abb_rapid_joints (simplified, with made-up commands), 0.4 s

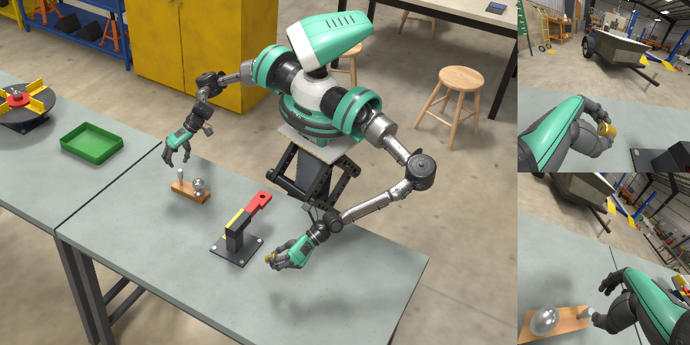R joints 43 55 -39 122 33 -90 63, 499 -239 149, 7 0 -100, 95 -30 7, 39, tips 15 20 124, 24 73 125, 6 74 125, -10 40 67, -22 39 60. L joints 49 82 -64 106 -124 16 -90, 550 312 119, 36 -68 -64, -88 -48 1, 18, tips 15 -29 124, 24 -61 125, 7 -63 125, -10 -43 56, -22 -42 51. Torso joints 307. Base. Camera 1394 1057 1482, -53 -52 -66, -71 70 2
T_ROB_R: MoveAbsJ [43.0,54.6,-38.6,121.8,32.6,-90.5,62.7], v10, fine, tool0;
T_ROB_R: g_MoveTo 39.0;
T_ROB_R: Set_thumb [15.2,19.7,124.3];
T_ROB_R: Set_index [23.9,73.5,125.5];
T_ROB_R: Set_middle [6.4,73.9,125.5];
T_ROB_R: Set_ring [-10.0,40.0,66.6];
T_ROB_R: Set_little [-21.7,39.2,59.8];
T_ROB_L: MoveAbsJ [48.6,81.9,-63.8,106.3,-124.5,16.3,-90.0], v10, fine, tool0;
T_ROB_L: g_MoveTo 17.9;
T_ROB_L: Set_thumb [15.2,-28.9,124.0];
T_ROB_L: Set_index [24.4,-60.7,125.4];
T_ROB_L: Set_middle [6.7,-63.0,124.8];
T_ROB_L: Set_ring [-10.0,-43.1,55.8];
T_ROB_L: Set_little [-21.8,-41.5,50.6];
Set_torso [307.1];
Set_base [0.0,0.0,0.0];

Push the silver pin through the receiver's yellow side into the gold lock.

T_ROB_R: MoveAbsJ [43.8,53.4,-39.3,119.8,35.1,-91.5,59.8], v30, fine, tool0;
T_ROB_R: Set_thumb [15.1,19.3,124.3];
T_ROB_R: Set_index [23.9,73.7,125.5];
T_ROB_R: Set_middle [6.4,74.1,125.5];
T_ROB_R: Set_ring [-10.0,39.4,66.1];
T_ROB_R: Set_little [-21.5,39.3,59.9];
T_ROB_L: MoveAbsJ [44.1,81.8,-67.3,106.4,-125.8,-4.8,-83.7], v150, fine, tool0;
T_ROB_L: g_MoveTo 3.2;
T_ROB_L: Set_thumb [17.2,-47.8,118.1];
T_ROB_L: Set_index [22.5,-51.1,122.3];
T_ROB_L: Set_middle [6.2,-54.3,121.1];
T_ROB_L: Set_ring [-10.1,-43.4,55.7];
T_ROB_L: Set_little [-21.4,-41.5,50.6];
Set_base [0.0,-0.1,0.0];
